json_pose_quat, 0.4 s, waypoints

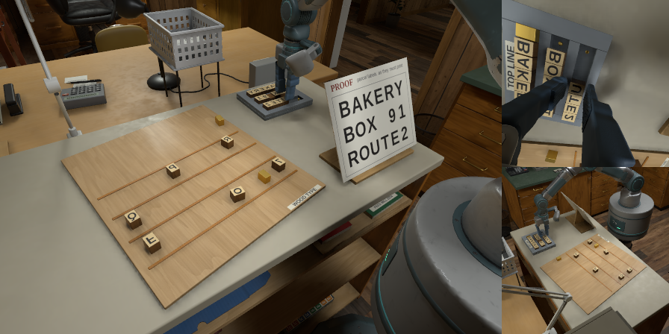R 658 -236 54, -1 1 -100, -98 21 1, 32. Base. Camera 140 489 514, 51 -55 -66, -72 -70 3
{"arm": {"position": [0.658, -0.236, 0.054], "rotation": [0.002, 0.629, -0.777, -0.006], "gripper": 0.032}, "base": [0.000, 0.000, 0.000]}

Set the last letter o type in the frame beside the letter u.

{"arm": {"position": [0.639, -0.136, 0.070], "rotation": [0.001, 0.465, -0.885, -0.005]}}
